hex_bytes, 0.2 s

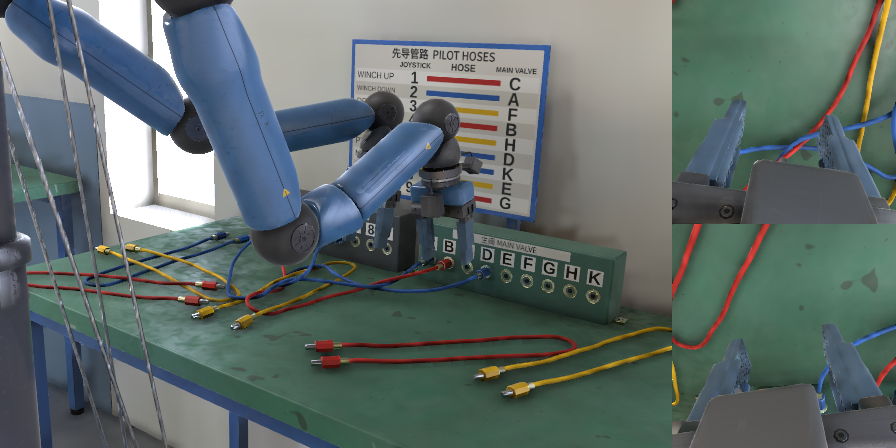R 195 356 1204, 15 99 5, -81 9 58, 60. L 60 355 1287, -11 99 -13, -75 0 66, 60. Base. Camera 495, 1 25 97, 100 -2 0

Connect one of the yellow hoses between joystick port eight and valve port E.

8008008008008008005C18008008008008008005BD7069E77F9
